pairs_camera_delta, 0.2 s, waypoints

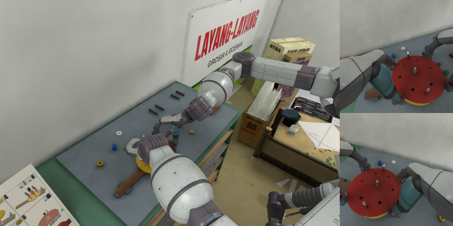R -25 132 1035, -24 89 38, -72 -43 54, 102, tips 17 -4 153, 31 122 154, 9 115 154. L -112 196 940, 13 61 78, 85 34 -41, 104, tips 17 4 153, 31 -124 154, 9 -117 155. Base. Camera 1677, 7 -78 -63

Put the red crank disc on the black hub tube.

R: position x=-3 y=+1 z=-2 rotation rx=-0.1 ry=+0.0 rz=+0.3 grip=-14 thumb thumb_x=+6 thumb_y=+4 thumb_z=+1 index index_x=+1 index_y=-4 index_z=+1 middle middle_x=+0 middle_y=+1 middle_z=+0 | L: position x=+4 y=+1 z=+3 rotation rx=+0.1 ry=+0.5 rz=-0.1 grip=-16 thumb thumb_x=+5 thumb_y=-8 thumb_z=+1 index index_x=+2 index_y=+9 index_z=+2 middle middle_x=+0 middle_y=+3 middle_z=+0 | base forward=+0 left=+0 turn_left=+0.0
